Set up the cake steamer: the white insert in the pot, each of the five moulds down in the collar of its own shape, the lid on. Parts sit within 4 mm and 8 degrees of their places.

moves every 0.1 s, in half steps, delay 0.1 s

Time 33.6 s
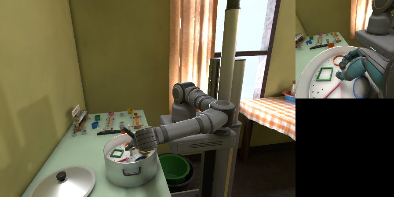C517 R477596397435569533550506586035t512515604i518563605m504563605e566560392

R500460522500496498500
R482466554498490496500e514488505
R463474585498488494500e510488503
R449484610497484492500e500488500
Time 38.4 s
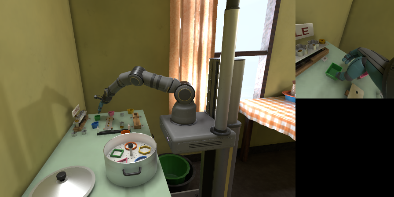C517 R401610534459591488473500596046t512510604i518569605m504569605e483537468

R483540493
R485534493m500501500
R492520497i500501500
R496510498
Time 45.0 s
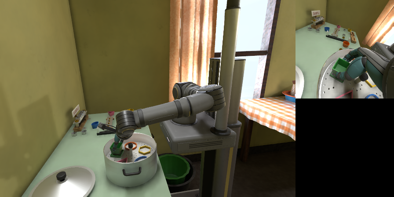C517 R461599401457590508519501598039t512514604i517565605m504566605e553546389

R498518502
R500512502
hold
hold
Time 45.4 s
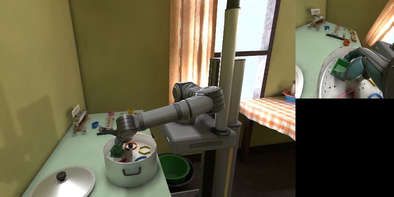C517 R461602401457590508519501598039t512514604i517565605m504566605e553547389

R498502500
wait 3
Rt500504500i500497500m500499500
Rt500499500i500499500m500499500
Ri500501500m500501500
Rt500498500i500502500m500502500
Rt500498500i500503500m500503500
Rt500497500i500503500m500504500
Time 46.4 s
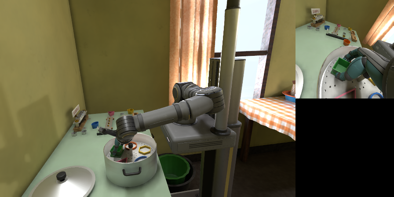C517 R461603401457590508519501598043t512512604i517568605m504568605e553547389

Rt500492500i500507500m500507500
Ri500505500m500505500
Rt501495500
Ri500501500
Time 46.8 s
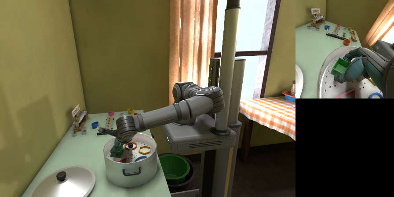C517 R461603401457590508519501598056t512505604i518573605m504574605e553547389

R500492502
R500480502
R498462504
R497446508500498498500
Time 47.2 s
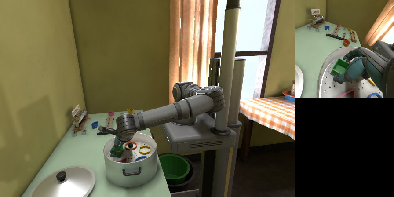C517 R461600401457590508519501598056t513505604i518574605m504574605e553545389

R492442527500494498500
R484448553500488498500e509472507
R477462584500484496500e505472508
R471474609500478496500
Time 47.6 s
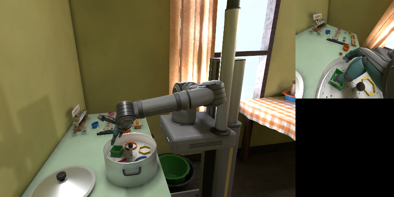C517 R459591409458591505513501599056t513505604i518574605m504574605e554540391

R468484623500476494500
R466492629500474496500
R466500631502472494500
R464504631502470494500
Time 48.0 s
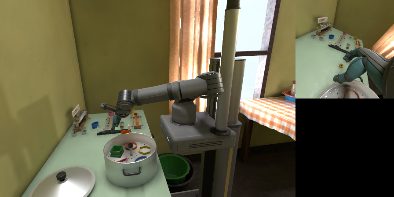C517 R453589430461592498497501600056t513505604i518574605m504574605e550531393

R464506631502470494500
R464506629502468496500
R464508629502468496500
R464508629502468494500
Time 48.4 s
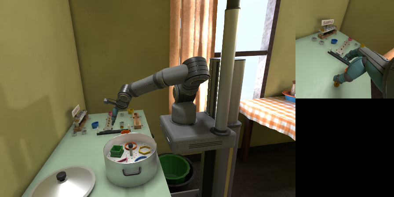C517 R447590452466594491478501598056t513505604i518574605m504574605e537517401

R464508631504468494500
R464508631504466494500
R464508627504466496500
R465506617502468496500
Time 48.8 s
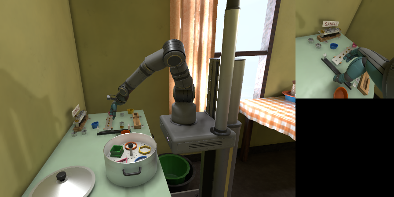C517 R441592475473595487459501591056t513505604i518574605m504574605e520503423

R467504611502472498500
R468502603502474498500
R470502601504474498500
R472504601504474498500e482504620
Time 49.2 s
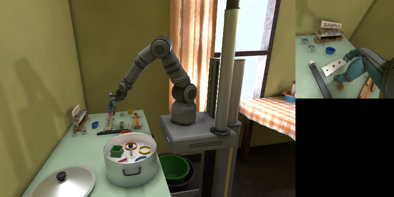C517 R436594493478596484444501583056t513505604i518574605m504574605e513498449

R472506605504474498500
R471508609504472498500
R467510617504472496500
R466512625504470496500
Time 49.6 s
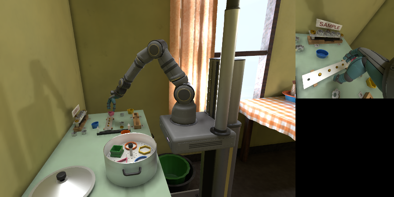C517 R430595512483597483431500572056t513505604i518574605m504574605e510502469

R466514627504470496500
R466518627504472498500
R466520627504472498500
R466526623504474498500
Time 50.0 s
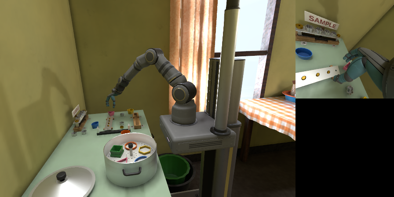C517 R424597534488598483419501559056t513505604i518574605m504574605e506514486

R467530617504476498500
R470536603504480498500
R478538570504486500500
R487536539504490500500
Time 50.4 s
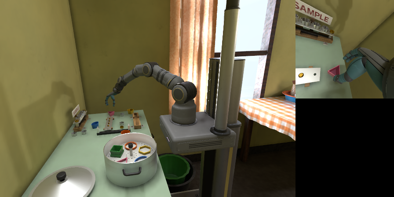C517 R419603553492598483412501547056t513505604i518574605m504574605e501534498

R493522515
R496512504
hold
hold
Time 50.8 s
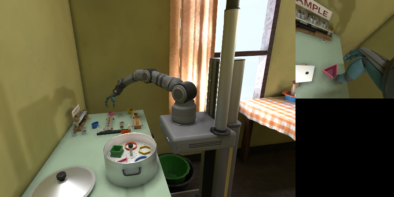C517 R418606555492599485411500545056t513505604i518574605m504574605e500540500

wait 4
R500500498
hold
hold
hold
R500514494t500498500i500502500m500502500
R499528490500502500500
